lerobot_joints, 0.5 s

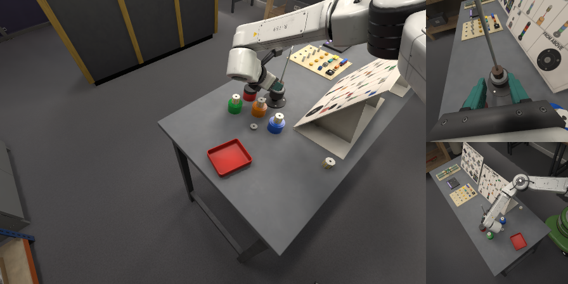R joints 52 92 -120 70 -128 85 120, 848 -375 105, 0 -80 -60, -100 1 0, 48. Torso joints 454. Base. Head -36 54. Camera 501 152 545, 48 -34 -81, -59 -81 0
{"j1.pos": 51.9, "j2.pos": 91.8, "j3.pos": -119.6, "j4.pos": 70.4, "j5.pos": -128.0, "j6.pos": 84.9, "j7.pos": 120.5, "grip.pos": 51, "t1.pos": 453.9, "forward.pos": 0.0, "left.pos": 0.0, "turn_left.pos": 0.0, "pan.pos": -35.9, "tilt.pos": 54.0}

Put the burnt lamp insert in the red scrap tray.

{"j1.pos": 53.3, "j2.pos": 89.3, "j3.pos": -120.4, "j4.pos": 64.3, "j5.pos": -129.4, "j6.pos": 79.9, "j7.pos": 116.9, "grip.pos": 23, "t1.pos": 453.9, "forward.pos": 0.1, "left.pos": 0.2, "turn_left.pos": 0.0, "pan.pos": -35.9, "tilt.pos": 54.0}
